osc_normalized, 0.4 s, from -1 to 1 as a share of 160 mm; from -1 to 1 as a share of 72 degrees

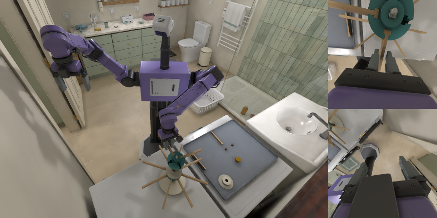R 431 -413 581, 0 0 -100, 0 -100 0, 94. L 541 6 274, 12 6 -99, 40 -92 -1, 22. Base. Camera 1013 -67 1022, -71 6 -70, 4 100 4

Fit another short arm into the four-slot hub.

[0.000, 0.000, 0.000, 0.000, 0.000, 0.000, -1.00, -0.001, 0.010, 0.158, -0.003, 0.002, -0.004, 0.53, 0.000, 0.000, 0.000]
